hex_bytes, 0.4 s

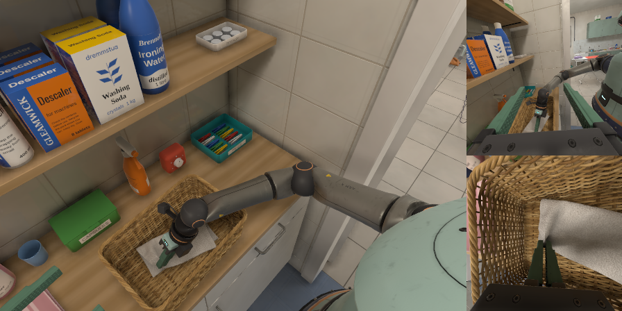R -200 790 335, -47 87 -15, 64 45 62, 4. L -218 411 130, 54 7 84, 84 4 -55, 80. Camera 1725, 0 73 68, 100 1 0

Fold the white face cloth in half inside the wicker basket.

83689B7D5800800800FFF8008007FF800800800000
